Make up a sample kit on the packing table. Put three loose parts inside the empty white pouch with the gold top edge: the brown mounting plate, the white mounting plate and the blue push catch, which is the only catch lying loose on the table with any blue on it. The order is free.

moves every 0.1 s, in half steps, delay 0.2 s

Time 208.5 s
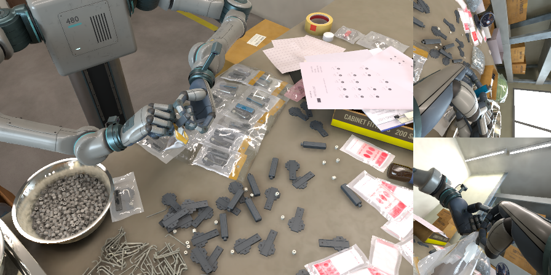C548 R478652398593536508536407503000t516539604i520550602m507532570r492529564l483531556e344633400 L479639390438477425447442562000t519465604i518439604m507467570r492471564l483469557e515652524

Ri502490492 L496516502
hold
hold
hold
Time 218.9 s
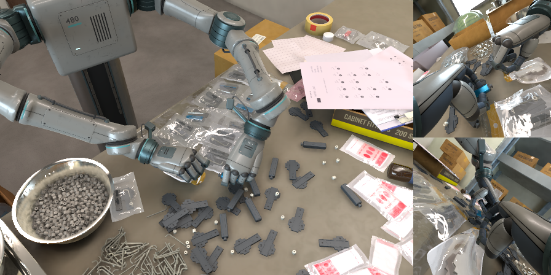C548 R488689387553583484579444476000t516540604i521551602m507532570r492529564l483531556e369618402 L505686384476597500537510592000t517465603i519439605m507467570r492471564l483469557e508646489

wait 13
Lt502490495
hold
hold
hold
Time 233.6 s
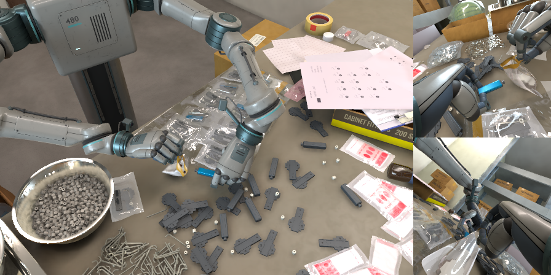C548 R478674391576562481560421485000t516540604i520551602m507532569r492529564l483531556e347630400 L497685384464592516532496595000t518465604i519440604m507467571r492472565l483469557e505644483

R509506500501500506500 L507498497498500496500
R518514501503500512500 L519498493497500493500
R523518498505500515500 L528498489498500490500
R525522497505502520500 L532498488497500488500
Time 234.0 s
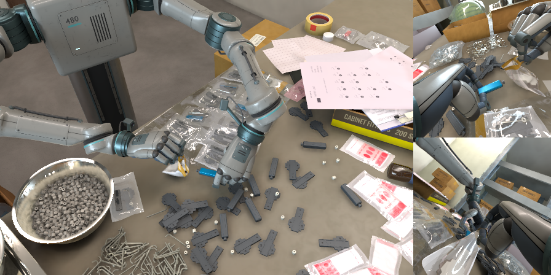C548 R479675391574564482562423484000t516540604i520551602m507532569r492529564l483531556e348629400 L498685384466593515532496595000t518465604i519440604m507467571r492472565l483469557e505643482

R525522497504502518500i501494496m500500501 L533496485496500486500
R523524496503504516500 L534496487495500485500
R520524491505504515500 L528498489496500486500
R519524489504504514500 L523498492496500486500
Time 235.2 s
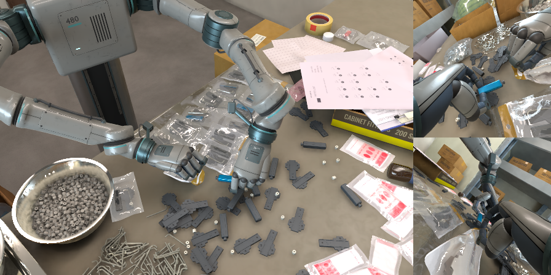C548 R488687387558580483576440477000t516540604i521550602m507532570r492529564l483531556e366621401 L510684379483598510531496595000t518465604i519440604m507467571r492472565l483469557e503639479

hold
Lt502486490i502513493m500500499r500499498
hold
hold
hold
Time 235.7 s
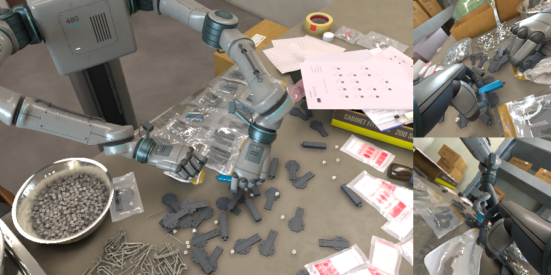C548 R488687387558580483576439477000t516540604i521550602m507532570r492529564l483531556e366621401 L510684379483598510531496595000t518465604i521440604m507467571r492472565l483469557e503639479

Lt504486490i494512492
hold
hold
hold
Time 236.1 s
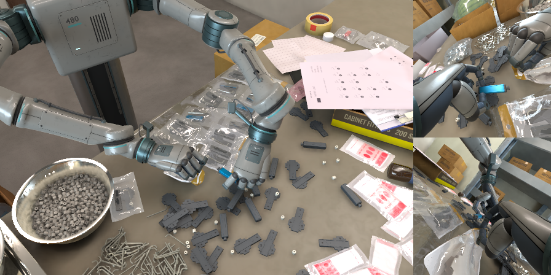C548 R488687387558580483576439477000t516540604i521550602m507532570r492529564l483531556e366621401 L510684379483598510531496595000t516464604i526441604m507467570r492471564l483469557e502639479

Lt502486490i503513492
hold
L498500501
L487504501498498496500
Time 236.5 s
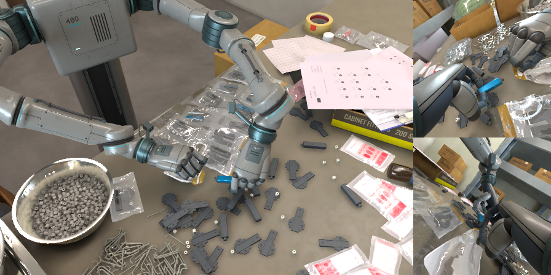C548 R488687387558580483576439477000t516540604i521550602m507532570r492529564l483531556e366621401 L510684379483598510531496595000t519465604i518439605m507467570r492471564l483469557e502639479

L478510501e510514517
L474510501500498496500
L474510501500498496500
L476508505
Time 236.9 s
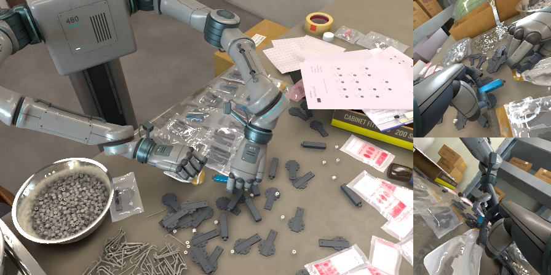C548 R488687388558580483576439477000t516540604i521550602m507532570r492529564l483531556e366621401 L507685379484598509530496595000t519464604i520439605m507467570r492471564l483469557e504641481

L477508508
L479504507
L477504506
L479506507t502487492i501514491
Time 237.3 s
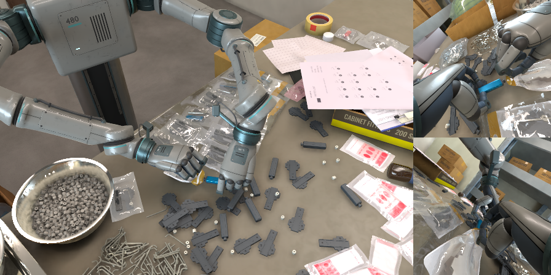C548 R488687387558580483576439477000t516540604i521550602m507532570r492529564l483531556e366621401 L502687380486599509529496595000t519464603i520439605m507467570r492471564l483469557e506642484

L482506508
L483504506
L486502504
L492502502
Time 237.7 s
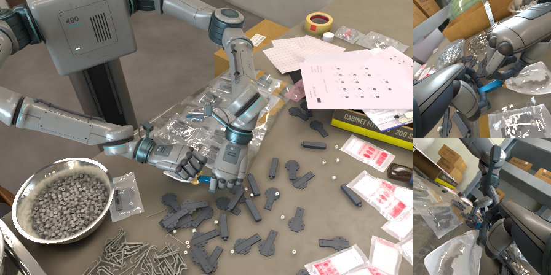C548 R488687387558580483576439477000t516540604i521550602m507532570r492529564l483531556e366621401 L497688382486599509530496595000t519465604i520439605m507467570r492471564l483469557e507642486

hold
hold
hold
hold
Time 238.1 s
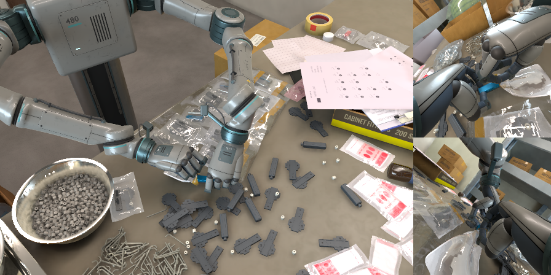C548 R488687387558580483576439477000t516540604i521550602m507532570r492529564l483531556e366621401 L496688382486599509529496595000t519465604i520439605m507467570r492471564l483469557e508642487

hold
hold
hold
hold
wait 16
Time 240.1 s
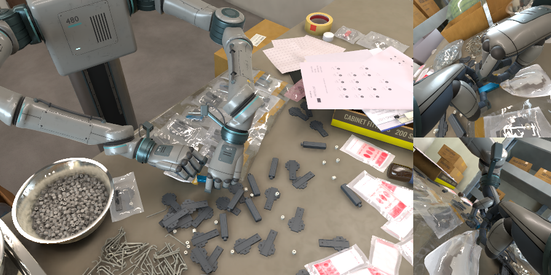C548 R488687387558580483576439477000t516540604i521550602m507532570r492529564l483531556e366621401 L496688382486599509530496595000t519465604i520439605m507467570r492471564l483469557e508642487

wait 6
L505496498
L513494494
L516494491
L515494489
L509496491
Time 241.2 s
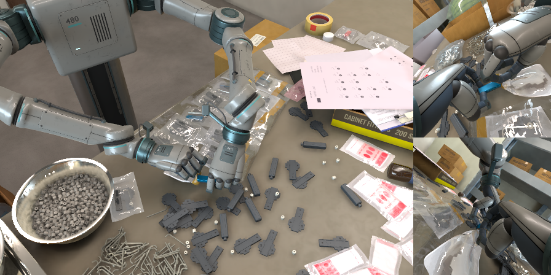C548 R488687387558580483576439477000t516540604i521550602m507532570r492529564l483531556e366621401 L497688382486599509530496595000t519465604i520439605m507467570r492471564l483469557e507642486

L506498495
L504498498
hold
L500500500
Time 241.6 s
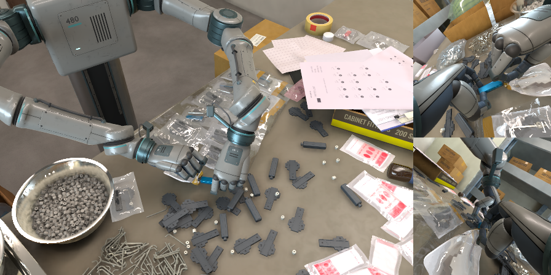C548 R488687387558580483576439477000t516540604i521550602m507532570r492529564l483531556e366621401 L499687380486599509530496595000t519465604i520439605m507467570r492471564l483469557e506641484

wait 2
L498502501
L496502500e498510505
L494504501
L492504502
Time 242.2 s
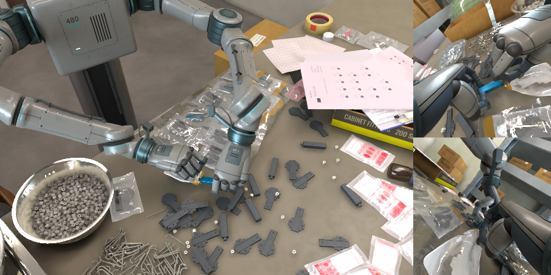C548 R488687387558580483576439477000t516540604i521550602m507532570r492529564l483531556e366621401 L499687380486599509530496595000t519465604i520439605m507467570r492471564l483469557e506641484

L493502503
L491502504
L491502504t503487493i502515491
L493502503
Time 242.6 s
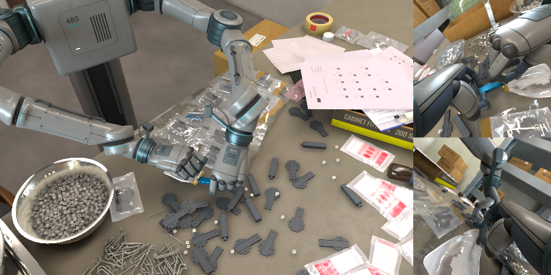C548 R488687387558580483576439477000t516540604i521550602m507532570r492529564l483531556e366621401 L498688380486599509530496595000t519465604i520439605m507467570r492471564l483469557e506643484

L493502503
L494502501i503513492
L496502500
hold
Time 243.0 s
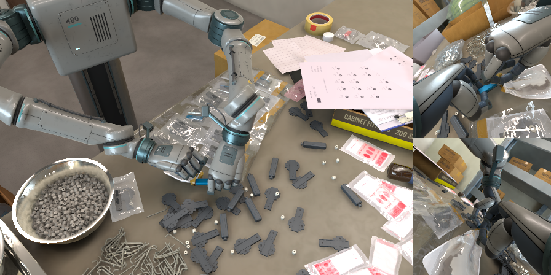C548 R488687387558580483576439477000t516540604i521550602m507532570r492529564l483531556e366621401 L496688381486599509529496595000t521466604i519440604m507467570r492471564l483469557e507643486

hold
hold
L504498500
L508498498t500486492
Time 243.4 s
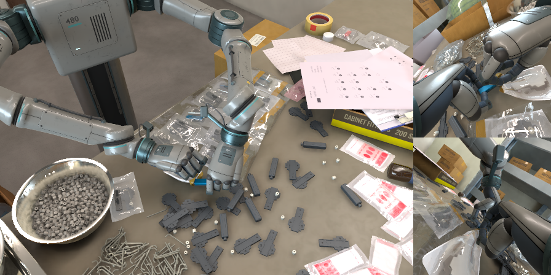C548 R488687387558580483576439477000t516540604i521550602m507532570r492529564l483531556e366621401 L495688381486599509529496595000t521466604i519440604m507467570r492471564l483469557e507643486

L511496495
L514496496
L515496495
L515496495
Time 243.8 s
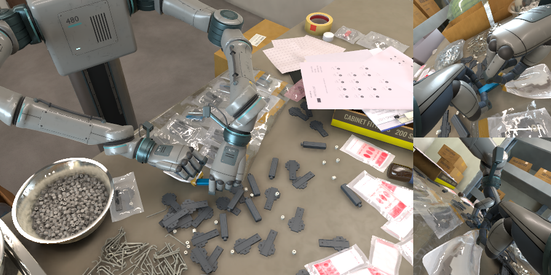C548 R488687387558580483576439477000t516540604i521550602m507532570r492529564l483531556e366621401 L497688381486599509530496595000t520466604i519440604m507467570r492471564l483469557e506643485

L514496496
L512496497
L507498497
L505498498
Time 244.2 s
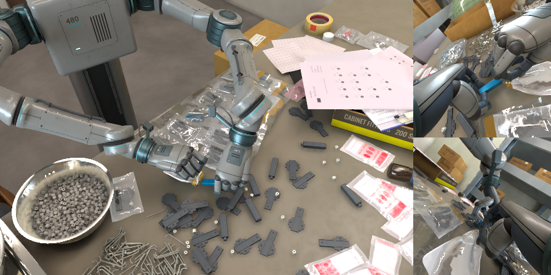C548 R488687387558580483576439477000t516540604i521550602m507532570r492529564l483531556e366621401 L500687380486599509530496595000t520466604i519440604m507467570r492471564l483469557e506642483

hold
hold
hold
L499502498504504498500
L500502496506510499500
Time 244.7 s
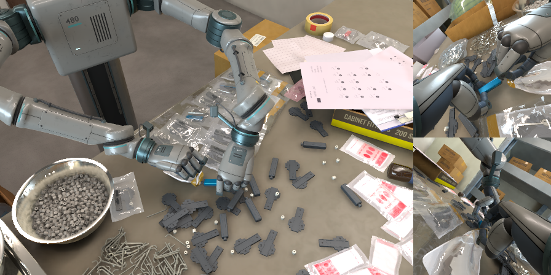C548 R488687387558580483576439477000t516540604i521550602m507532570r492529564l483531556e366621401 L501687379486599509530496595000t520466604i519440604m507467570r492471564l483469557e505642483

L498502495510516498500t500486491
L498502496512518497500
L496500495512516497500
L495500498511514495500
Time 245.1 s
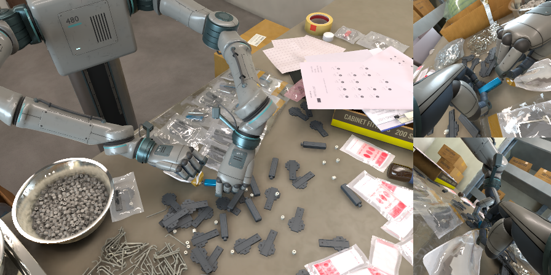C548 R488687387558580483576440477000t516540604i521550602m507532570r492529564l483531556e366621401 L501687379488598514536491593000t520465604i519440604m507467570r492471564l483469557e502641478

L493500499507510497500
L492502502504506498500
L494502501502502499500
hold
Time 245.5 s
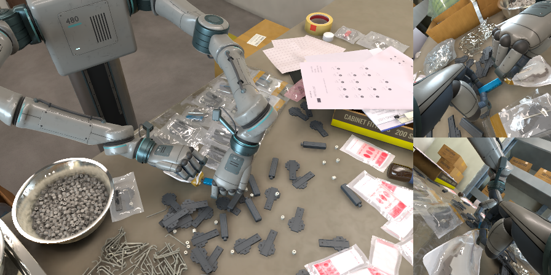C548 R488687387558580483576439477000t516540604i521550602m507532570r492529564l483531556e366621401 L500687379492597522545483588000t519465604i519440604m507467570r492471564l483469557e495638471

hold
hold
L497500499
L496500500
L496500500
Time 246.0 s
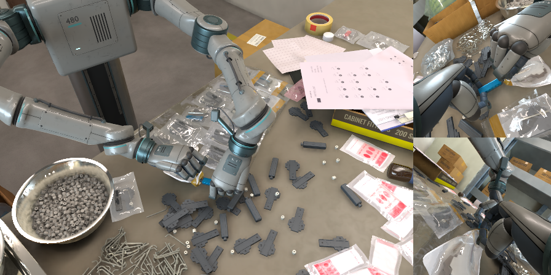C548 R488687387558580483576439477000t516540604i521550602m507532570r492529564l483531556e366621401 L500687379493597523546482587000t519465604i519440604m507467570r492471564l483469557e495638470

L496500500
L495500502
L495500502
L495502502
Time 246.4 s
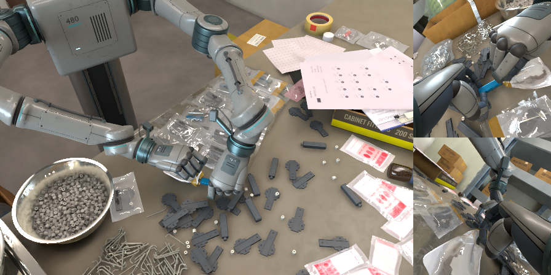C548 R488687387558580483576439477000t516540604i521550602m507532570r492529564l483531556e366621401 L498687379493597523546482587000t519465604i519440604m507467570r492471564l483469557e495638470

L495502502
L495502504
L494502505
L493502503
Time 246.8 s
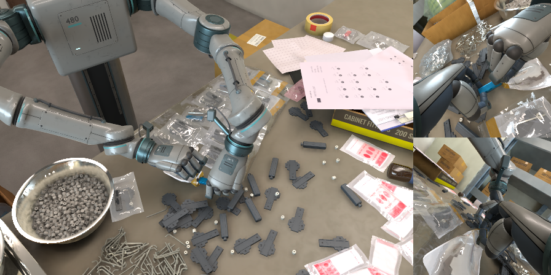C548 R488687387558580483576439477000t516540604i521550602m507532570r492529564l483531556e366621401 L497688379493597523546482587000t519465604i519440604m507467570r492471564l483469557e497639472

L491500504
Lt500486491i503514491
hold
hold
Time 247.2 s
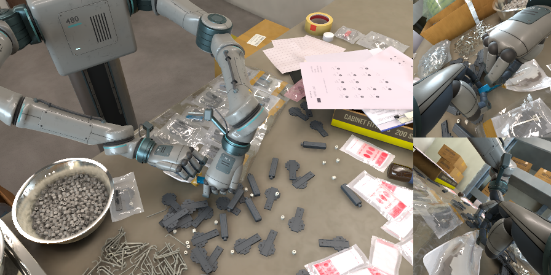C548 R488687387558580483576439477000t516540604i521550602m507532570r492529564l483531556e366621401 L496688380493597523546482587000t519465604i519440604m507467570r492471564l483469557e498639473

hold
hold
hold
hold
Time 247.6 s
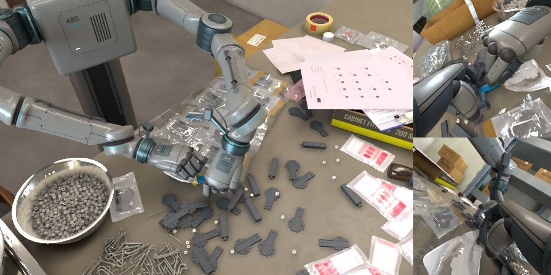C548 R488687387558580483576439477000t516540604i521550602m507532570r492529564l483531556e366621401 L496688380493597523546482587000t518465604i519440604m507467570r492471564l483469557e498639474

hold
hold
hold
hold
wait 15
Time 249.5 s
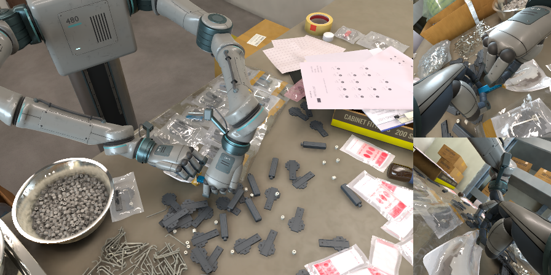C548 R488687387558580483576439477000t516540604i521550602m507532570r492529564l483531556e366621401 L496688380493597523546482587000t518465604i519440604m507467570r492471564l483469557e498639474

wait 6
L501498497504500498500
L502496495507498497500
L501496493511498495500
L500496491511498495500
L498496492511498495500
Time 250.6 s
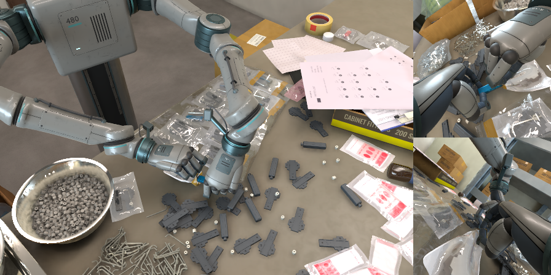C548 R488687388558580483576440477000t516540604i521550602m507532570r492529564l483531556e366621401 L496688380494596526545480587000t518465604i519440604m507467570r492471564l483469557e496638472

L499496494513498494500
hold
hold
hold
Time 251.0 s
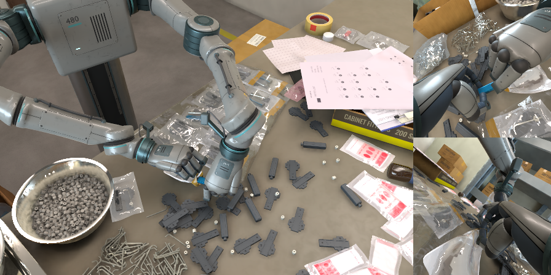C548 R488687387558580483576440477000t516540604i521550602m507532570r492529564l483531556e366621401 L496687379497594534543470585000t518465604i519440604m507467570r492471564l483469557e488635464

hold
L499502503496500502500
L497504503493502503500
L499504507491502504500
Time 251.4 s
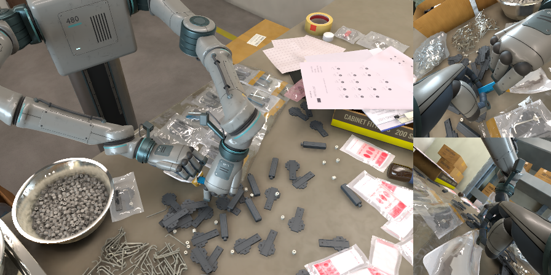C548 R488687387558580483576439477000t516540604i521550602m507532570r492529564l483531556e366621401 L496687379497594535543470585000t518465604i519440604m507467570r492471564l483469557e489635465

L497504508489502505500
L493504510487502506500e537524538
L491504509487502506500
L493502508487502506500
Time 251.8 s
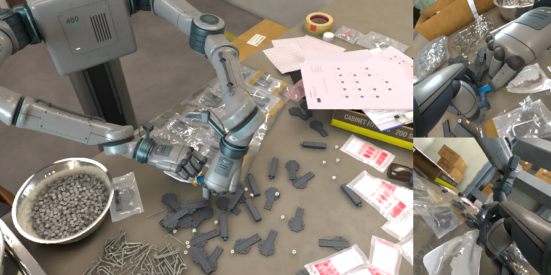C548 R488687387558580483576439477000t516540604i521550602m507532570r492529564l483531556e366621401 L495688380495596528545477586000t518465604i519440604m507467570r492471564l483469557e496639472

L492500506487502506500
L490502507490502507500
L492502506492502506500
hold
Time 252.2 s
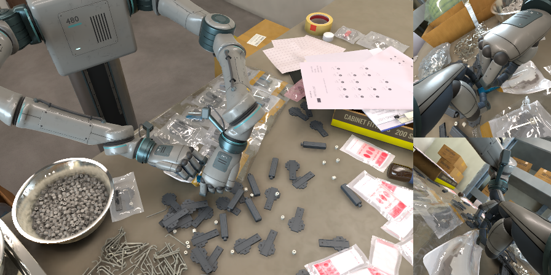C548 R488687387558580483576439477000t516540604i521550602m507532570r492529564l483531556e366621401 L494688381492598520547486587000t518465604i519440604m507467570r492471564l483469557e501641477

L498500501
L497500499500500500500
L500500500
hold
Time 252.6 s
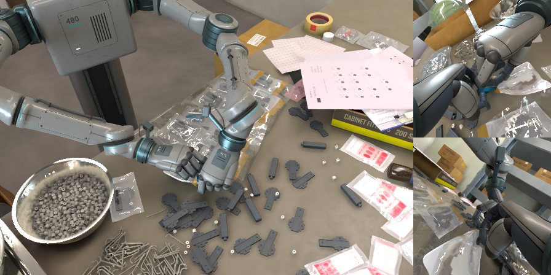C548 R488687387558580483576439477000t516540604i521550602m507532570r492529564l483531556e366621401 L492688382490598516548491587000t518465604i519440604m507467570r492471564l483469557e502642479

hold
hold
L502500499
hold
hold
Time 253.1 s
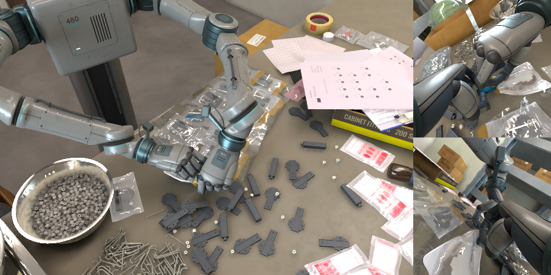C548 R488687387558580483576439477000t516540604i521550602m507532570r492529564l483531556e366621401 L492688382490598516548491587000t518465604i519440604m507467570r492471564l483469557e503642479

hold
R501498502 L500498500
R501496502 L501496502500502500500
R500496504 L500496504
R501498506 L501498506500502500500
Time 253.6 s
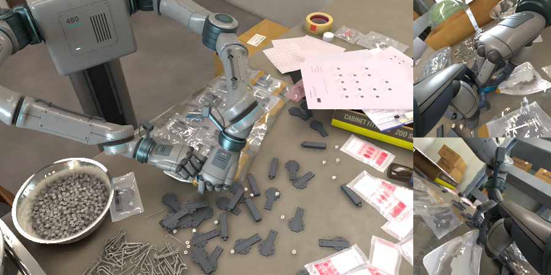C548 R488686388558580483576439477000t516540604i521550602m507532570r492529564l483531556e366621401 L493688381490598516548491587000t518465604i519440604m507467570r492471564l483469557e502642479

R503500507 L501498506500502500500
R503500507 L499500507500502500500
R503500507 L497500508500502500500
L496502506500502500500
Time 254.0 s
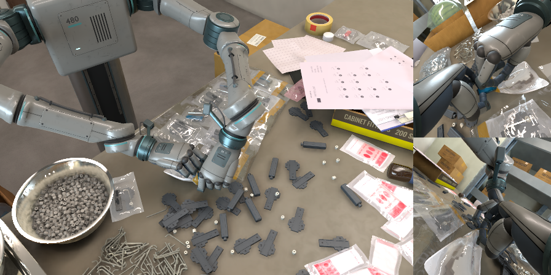C548 R488686389558580483576439477000t516540604i521550602m507532570r492529564l483531556e366620401 L493687383490598516550491586000t518465604i519440604m507467570r492471564l483469557e503642480

R501500502 L496502506500502500500
R501500502 L494502507
L494500505
L495500502
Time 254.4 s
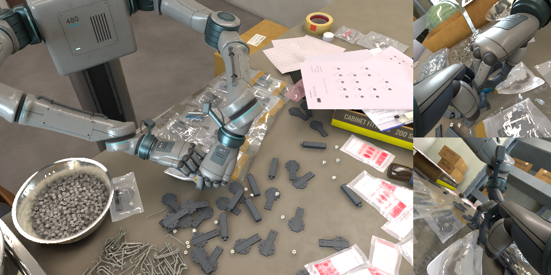C548 R488686390558580483576439477000t516540604i521550602m507532570r492529564l483531556e367620401 L492688384491598516551491586000t518465604i519440604m507467570r492471564l483469557e504642482

hold
hold
hold
hold
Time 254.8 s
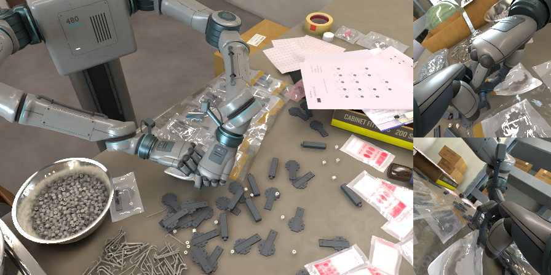C548 R489686390558580483576439477000t516540604i521550602m507532570r492529564l483531556e367619401 L491688385490598516551491586000t518465604i519440604m507467570r492471564l483469557e505642482

hold
L498500501
hold
R500500500501500502500
hold
R500500500
Lt501489494i502510494
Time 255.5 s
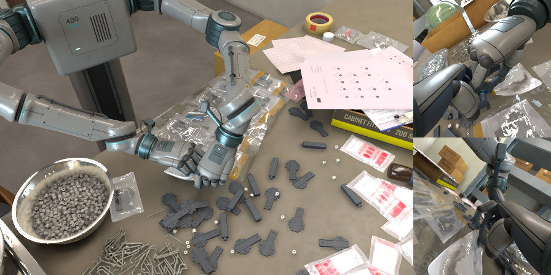C548 R488686390558580483577440477000t516540604i521550602m507532570r492529564l483531556e367619401 L491688385490598516551491586000t518465604i519440604m507467570r492471564l483469557e505642482

Lt500496498i500504498r500500499
L500502500t500501500i500499500r500500501l501500500
Lt500504500i500497500r499500500l499500500
L500502500t500505500i500496500r500500499l499500500
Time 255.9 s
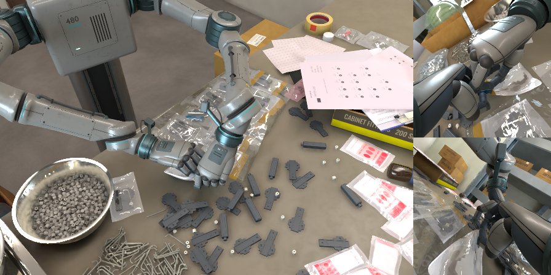C548 R488686390557580483577440477000t516540604i521550602m507532570r492529564l483531556e367619401 L491688385490598516551491586000t517465604i518438605m507467570r492471565l483469557e505643482

Lt500504500r500500499l500500501
Lt500503500l501500500
L504502498
L507502497
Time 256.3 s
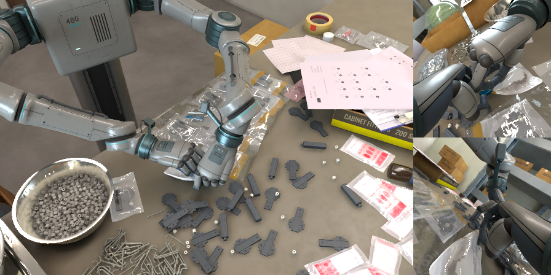C548 R488686390557580483577440477000t516540604i521550602m507532570r492529564l483531556e367619401 L491688385490598516551491586004t517470604i518435605m507467570r492471564l482469557e505643482

L513500494
L518498492t500499500m500499507r500499506l500499504
L520500491m500498509r499499507l500500505
L520502491m499498509r499499505l500499509
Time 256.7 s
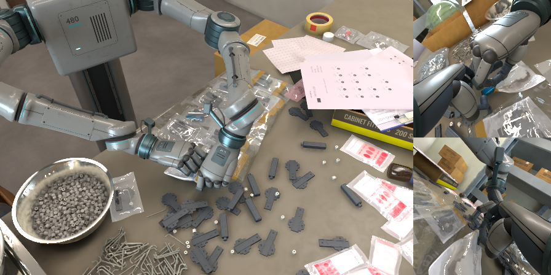C548 R488686390557580483577440477000t516540604i521550602m507532570r492529564l483531556e367619401 L493688384490598516551491586006t517471604i518435605m507467570r492471565l483469556e504642481

L515502493m499497508r499498508
L509502496m499498507r500499503
Lm500499506r500499503
Lm500499504r500499503l500499502
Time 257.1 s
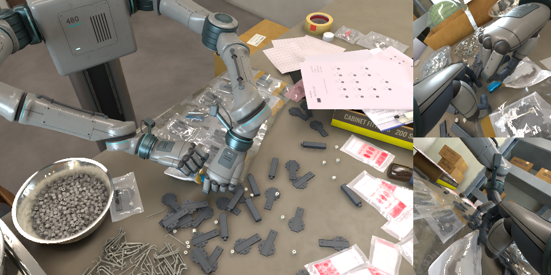C548 R488686390557580483577440477000t516540604i521550602m507532570r492529564l483531556e367619401 L497689382490598516551491586006t517470604i518434605m506464582r491469575l482469565e502642479

Ll500499502
Lr500500502l500499505
Lt500495500i500505499m500500501
L502504499499498507500
L501506497497494517500i500505499
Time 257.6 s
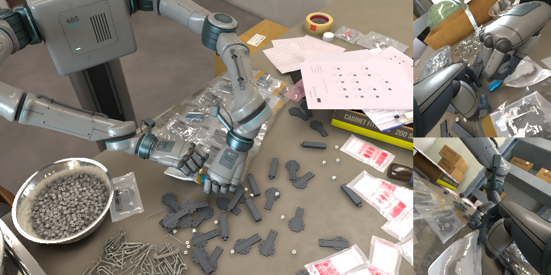C548 R488686390557580483577440477000t516540604i521550602m507532570r492529564l483531556e367619401 L497689382490598516551491586007t517470604i518434605m506464586r491468578l482468568e502642478

L501508497496492524500t500498500i501505499
L501510497496492524500i501505499
L501510497494492525500t500498500i501504499
L501510497495492527500t500497500i500504499e491524500
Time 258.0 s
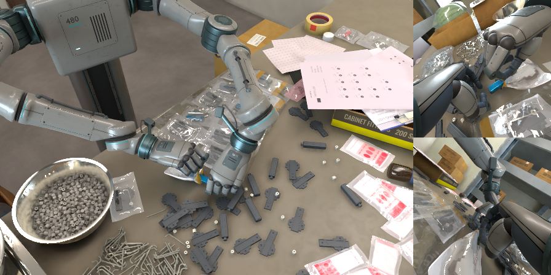C548 R488686390557580483577440477000t516540604i521550602m507532570r492529564l483531556e367619401 L497690382479597514548498588000t517465604i519440604m506464587r491469579l482468570e502644479

L502508499496492524500t500496500i500504499e492522497
L500508500498494519500t500496499e493518499
L498506501498496510500t500496500e501510502
L493504503t500497500i500501500
